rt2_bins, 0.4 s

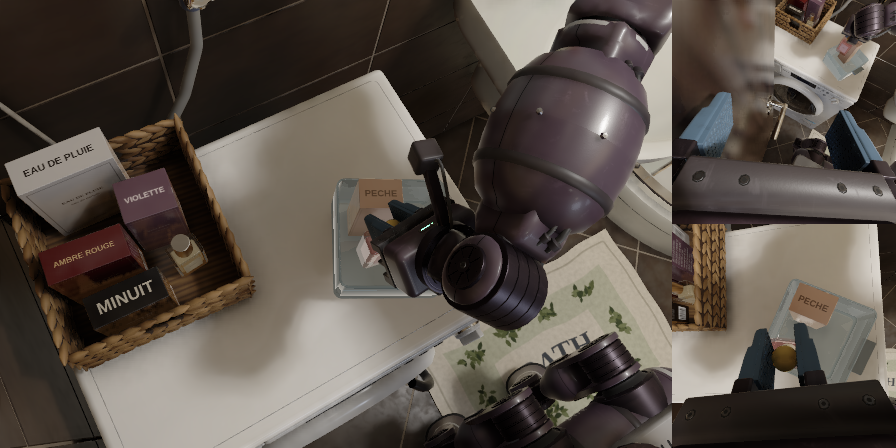R 320 -564 1040, 5 -64 -77, -100 -7 0, 22. L 370 -34 1335, 37 -75 -55, -92 -40 -7, 94. Camera 527 -451 1643, -24 -22 -94, -87 49 11

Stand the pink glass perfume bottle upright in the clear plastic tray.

0 128 128 125 128 128 128 255 128 128 128 128 128 128 0
